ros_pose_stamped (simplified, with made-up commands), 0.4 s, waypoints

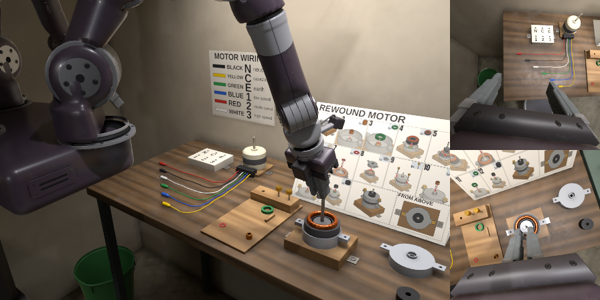R 423 -444 167, 41 -6 -91, -16 -99 -1, 13. L 402 256 293, 48 -11 -87, -22 -98 1, 94. Base. Camera -279 -745 571, 72 58 -37, 61 -79 -5
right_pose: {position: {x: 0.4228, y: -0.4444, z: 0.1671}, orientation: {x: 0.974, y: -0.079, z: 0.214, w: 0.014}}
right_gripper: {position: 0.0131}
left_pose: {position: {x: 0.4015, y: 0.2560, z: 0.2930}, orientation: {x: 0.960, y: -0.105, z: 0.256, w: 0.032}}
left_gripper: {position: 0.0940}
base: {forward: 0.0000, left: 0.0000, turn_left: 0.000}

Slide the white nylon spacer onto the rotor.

right_pose: {position: {x: 0.4300, y: -0.4456, z: 0.1653}, orientation: {x: 0.974, y: -0.077, z: 0.214, w: 0.015}}
right_gripper: {position: 0.0076}
left_pose: {position: {x: 0.4015, y: 0.2561, z: 0.2930}, orientation: {x: 0.960, y: -0.106, z: 0.257, w: 0.031}}
